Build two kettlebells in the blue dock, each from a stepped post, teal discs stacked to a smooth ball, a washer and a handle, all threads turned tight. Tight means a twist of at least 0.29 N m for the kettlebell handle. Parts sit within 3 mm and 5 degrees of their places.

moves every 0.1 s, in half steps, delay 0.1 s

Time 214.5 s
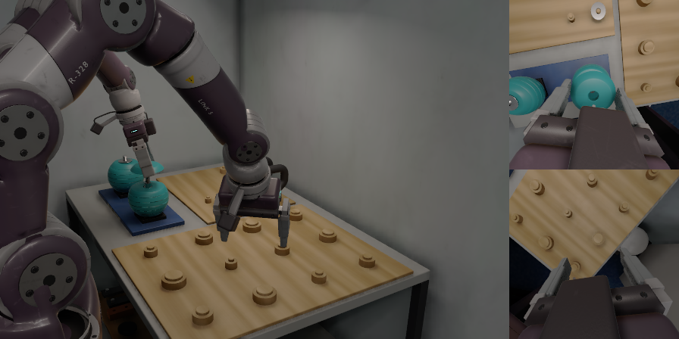C519 R498602454507591540599500483094e457502397 L433608557524597504518500402083e402512501

L497540497
L497532497
L499520498
hold
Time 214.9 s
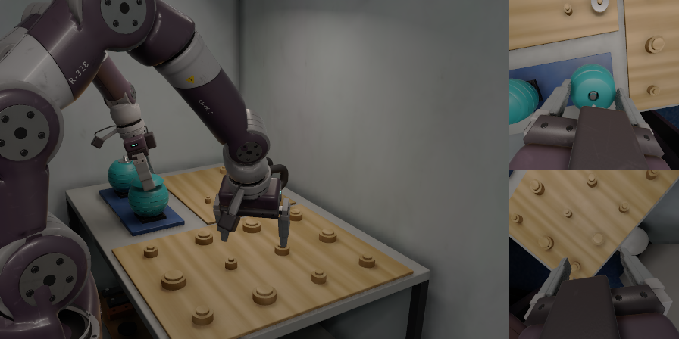C519 R498603454507591540599500483094e457502397 L432615557524597504517499402083e402515503

L497500495
hold
hold
L499496498500500500500
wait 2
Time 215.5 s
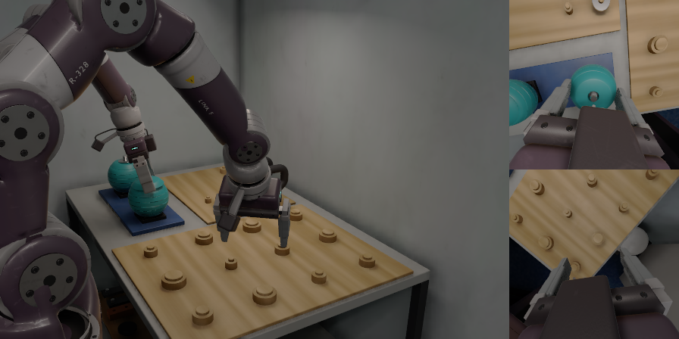C519 R498603454507591540599500483094e457502397 L432616557524597505518500402083e403516504

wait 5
L499498498500500500510
L499498498500500500509
R499498498
hold
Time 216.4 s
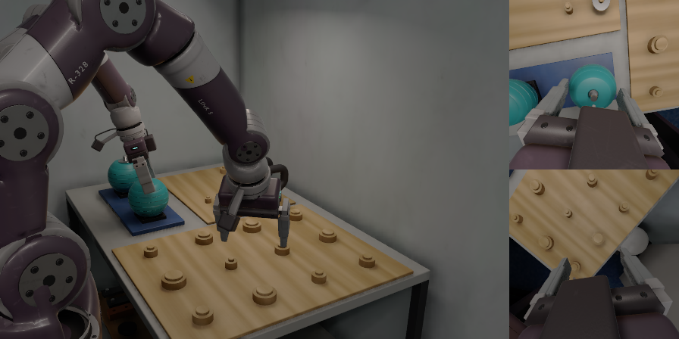C519 R498602454507591540599500483094e457502397 L432616557524597505518500402092e403516504

L501492496
L502476494
L509460490499500502500
L540458476
L573468462498500499491
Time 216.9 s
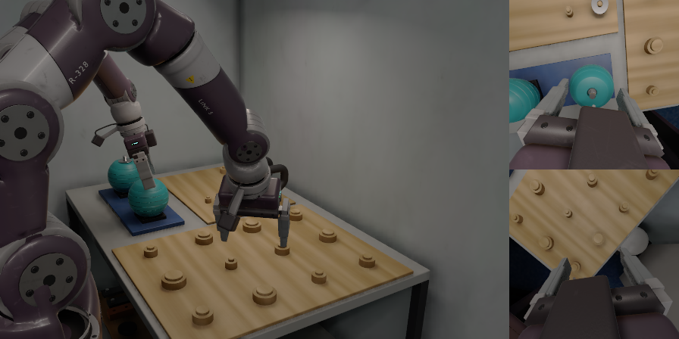C519 R498602454507591540599500483094e457502397 L433612556524597505518500402092e403514502

L590486454500500500500
L592506453499500502491
L594518452
L594524452498500499491
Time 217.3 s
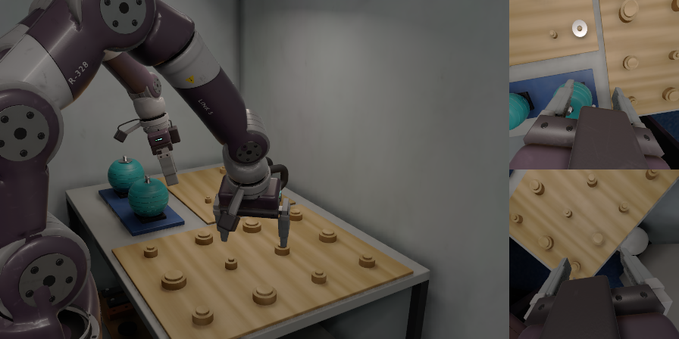C519 R498602454507591540599500483094e457502397 L451609548522597504518500402074e410512497

L592526453
L592528453501500498489
L591532455500500500500
L590534454
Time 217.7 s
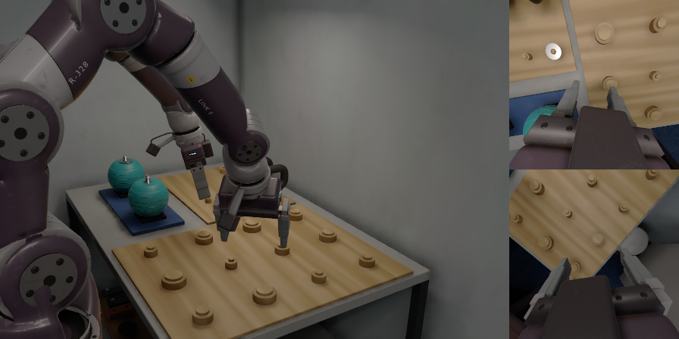C519 R498602454507591540599500483094e457502396 L471615538521598504518500402054e422516495

L591534455
L592536453
L588538454
L585536457500500500500
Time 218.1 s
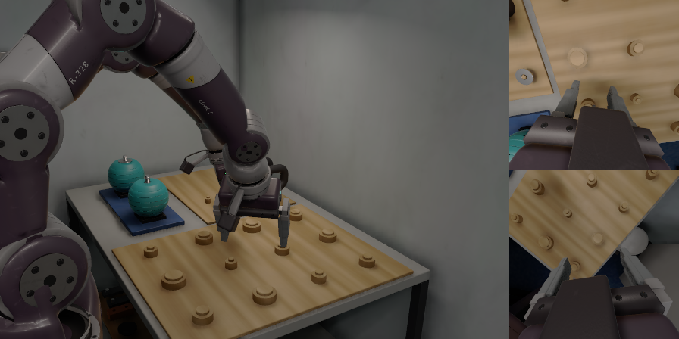C519 R498602454507591540599500483094e457502396 L493624527520598504518500402054e438527493

L568530465
L549520474
L524508488
L505502495
